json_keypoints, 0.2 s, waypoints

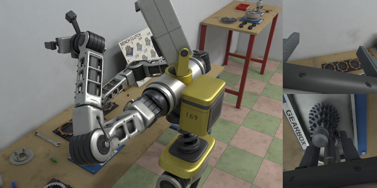R 340 156 53, 0 0 -100, 100 -1 0, 38. L 344 260 571, 90 -31 -29, -36 -93 -11, 110. Base. Camera -391 888 956, 47 -70 -54, -83 -56 -1
{"right": {"points": [340.0, 156.1, 172.6, 311.3, 156.0, 52.5, 369.3, 155.3, 52.6]}, "left": {"points": [235.6, 297.6, 605.4, 320.9, 199.7, 563.6, 367.2, 320.3, 577.4]}, "base": [0.0, 0.0, 0.000]}

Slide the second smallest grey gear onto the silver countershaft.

{"right": {"points": [340.0, 156.3, 185.6, 311.3, 156.1, 65.5, 369.3, 155.3, 65.6]}, "left": {"points": [235.7, 297.7, 605.4, 321.0, 199.7, 563.5, 367.3, 320.4, 577.4]}, "base": [-0.2, -0.1, 0.000]}
